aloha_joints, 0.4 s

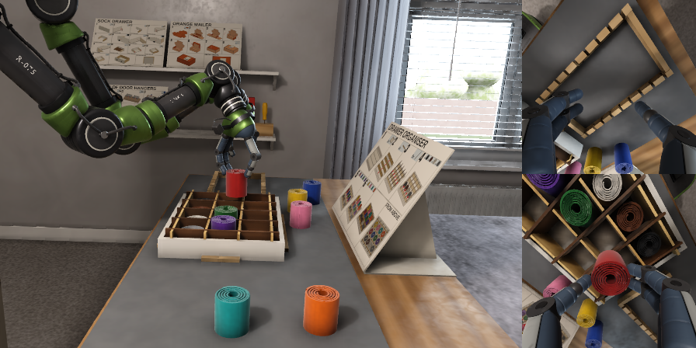R joints -44 36 79 -40 -101 -115, 561 138 144, 0 0 -100, -83 56 -1, 48, tips 0 -32 145, 12 33 147, -12 33 147. L joints 24 19 105 -12 -86 -164, 557 455 136, 0 0 -100, 73 68 0, 72, tips 0 45 146, 12 -44 147, -12 -44 147. Torso joints 602. Base. Camera 607 -985 415, 1 97 -24, 100 0 4
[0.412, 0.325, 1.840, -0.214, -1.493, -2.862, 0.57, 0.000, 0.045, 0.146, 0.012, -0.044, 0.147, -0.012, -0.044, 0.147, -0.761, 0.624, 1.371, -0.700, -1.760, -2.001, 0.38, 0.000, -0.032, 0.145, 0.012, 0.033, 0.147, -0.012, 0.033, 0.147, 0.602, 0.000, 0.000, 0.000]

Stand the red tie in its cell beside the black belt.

[0.411, 0.325, 1.840, -0.214, -1.493, -2.861, 0.58, 0.000, 0.045, 0.146, 0.012, -0.045, 0.147, -0.012, -0.045, 0.147, -0.815, 0.638, 1.323, -0.705, -1.778, -1.929, 0.26, 0.000, -0.014, 0.141, 0.012, 0.018, 0.144, -0.012, 0.018, 0.144, 0.602, 0.000, 0.000, 0.000]
